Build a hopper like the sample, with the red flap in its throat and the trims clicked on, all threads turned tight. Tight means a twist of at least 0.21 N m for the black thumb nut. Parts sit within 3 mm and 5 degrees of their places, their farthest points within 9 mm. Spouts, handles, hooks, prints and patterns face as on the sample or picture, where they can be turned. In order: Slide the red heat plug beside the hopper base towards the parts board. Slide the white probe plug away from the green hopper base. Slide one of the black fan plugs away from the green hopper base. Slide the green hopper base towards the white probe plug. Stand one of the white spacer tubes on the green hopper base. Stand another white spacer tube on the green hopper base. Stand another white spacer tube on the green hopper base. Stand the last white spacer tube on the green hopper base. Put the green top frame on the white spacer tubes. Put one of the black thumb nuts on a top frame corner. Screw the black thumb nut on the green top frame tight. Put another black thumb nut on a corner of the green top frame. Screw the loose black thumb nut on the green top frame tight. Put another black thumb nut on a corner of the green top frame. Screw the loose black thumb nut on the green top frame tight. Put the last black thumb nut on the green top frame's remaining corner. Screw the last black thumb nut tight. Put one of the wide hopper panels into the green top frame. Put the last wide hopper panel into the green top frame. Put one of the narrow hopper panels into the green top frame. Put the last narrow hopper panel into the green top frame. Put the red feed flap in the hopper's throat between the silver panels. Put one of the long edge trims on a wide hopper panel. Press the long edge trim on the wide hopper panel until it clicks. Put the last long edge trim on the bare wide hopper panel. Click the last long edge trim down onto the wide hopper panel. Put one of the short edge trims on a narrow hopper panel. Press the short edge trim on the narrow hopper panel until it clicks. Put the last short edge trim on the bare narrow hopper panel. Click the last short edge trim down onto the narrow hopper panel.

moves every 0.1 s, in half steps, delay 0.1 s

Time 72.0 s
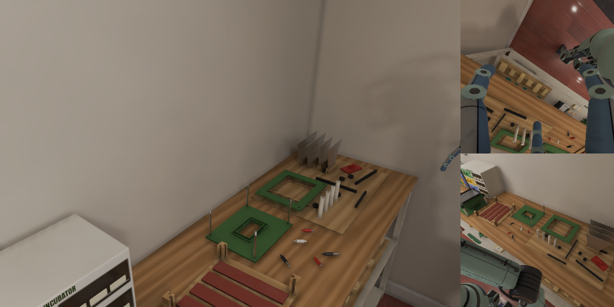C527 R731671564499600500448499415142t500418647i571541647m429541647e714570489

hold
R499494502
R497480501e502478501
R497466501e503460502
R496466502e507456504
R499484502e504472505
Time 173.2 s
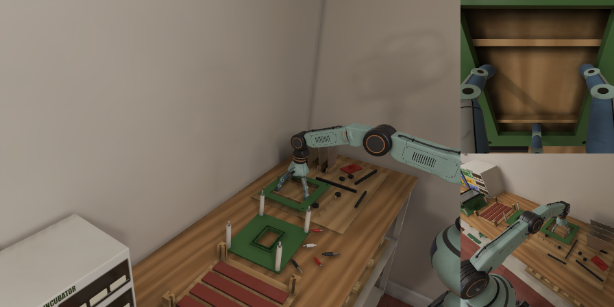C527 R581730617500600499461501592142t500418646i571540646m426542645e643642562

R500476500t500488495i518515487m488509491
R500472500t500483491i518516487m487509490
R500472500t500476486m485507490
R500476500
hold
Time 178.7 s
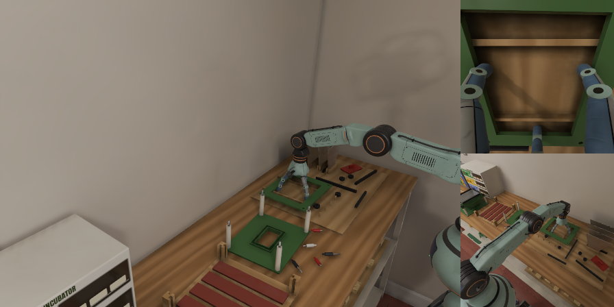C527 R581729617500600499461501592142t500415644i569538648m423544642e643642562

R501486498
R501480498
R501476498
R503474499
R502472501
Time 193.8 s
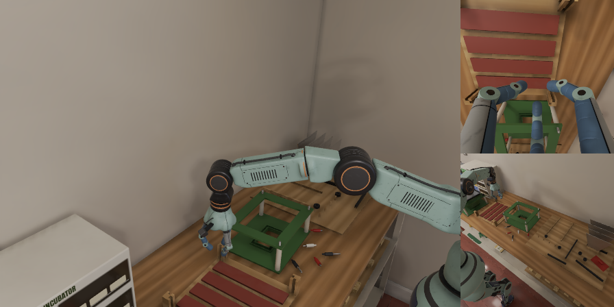C527 R494693468499600502451497587038t500473647i523513647m477513647e578617452

B500520501
B500517501
B500514500
B500511500
B500507500
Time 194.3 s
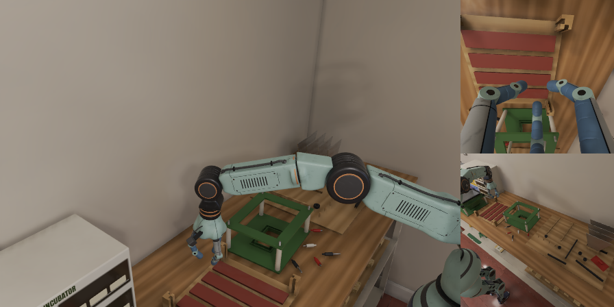C527 R488693460499600502450497587038t500473647i523513647m477513647e573617445

B500504500
hold
hold
R503500504
R514500516500504500500
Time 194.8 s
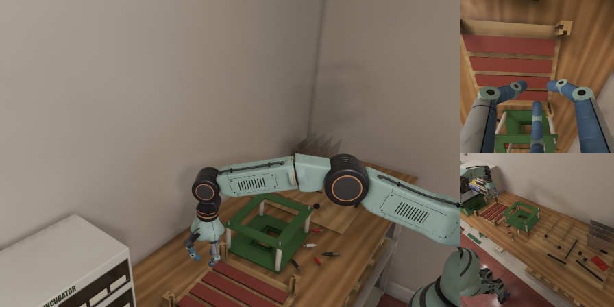C527 R487693459499600502450497587038t500473647i523513647m477513647e572617444

R529500532499510502500
R548498553497514501500
R561498571497518501500
R570500579497520501500
R572500580497522501500
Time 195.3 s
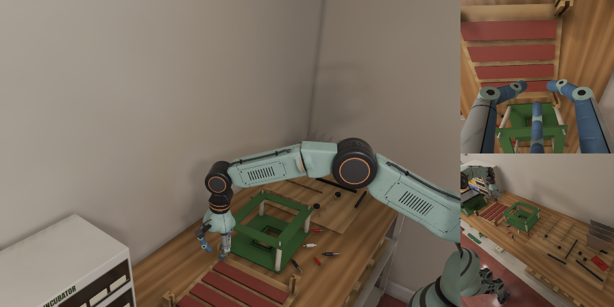C527 R498693472498600501461498592038t500473647i523513647m477513647e581604452

R573498583497522501500
R573498583497522501500
R573500583498522499500
R572500580498522499500
R573500581498522499500
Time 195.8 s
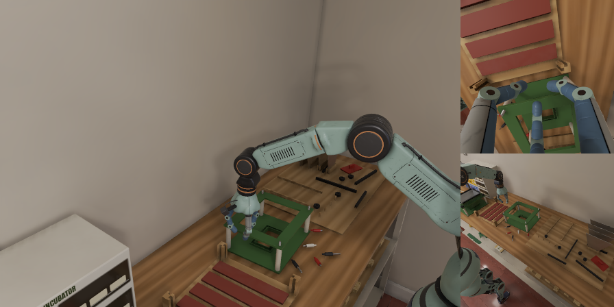C527 R518693495497600499482500598038t500473647i523513647m477513647e592594463

R572500580498520499500
R573500583497522501500
R572500580497522501500
R572500580498522499500
R573498583498522499500
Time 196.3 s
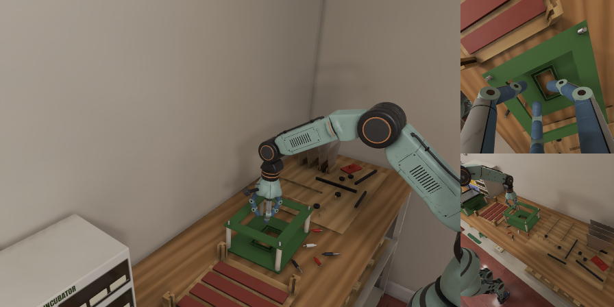C527 R538693517495600497502503600038t500473647i523513647m477513647e602591473

R572500580496520498500
R573500583496522498500
R571500582497522501500
R574500581497522501500
R575500582498522499500
